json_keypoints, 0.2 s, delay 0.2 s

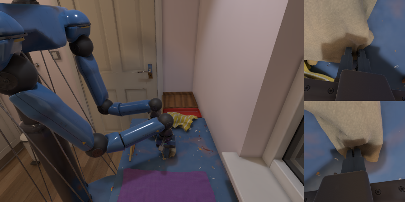R 505 -5 834, 1 0 -100, 100 -7 1, 2. L 451 149 834, 0 1 -100, -94 -34 -1, 13. Base. Camera 494 -612 1504, -7 87 -48, 100 6 -5
{"right": {"points": [504.2, -5.0, 953.7, 494.2, -3.9, 833.6, 516.5, -5.5, 833.8]}, "left": {"points": [450.8, 148.4, 954.2, 435.8, 143.8, 834.2, 466.4, 155.0, 834.3]}, "base": [0.0, 0.0, 0.000]}

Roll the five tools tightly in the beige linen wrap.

{"right": {"points": [505.2, -4.6, 950.4, 493.8, -3.8, 830.4, 516.9, -5.4, 830.5]}, "left": {"points": [457.1, 151.6, 951.4, 444.3, 146.9, 831.4, 469.7, 156.2, 831.4]}, "base": [0.1, -0.1, 0.000]}
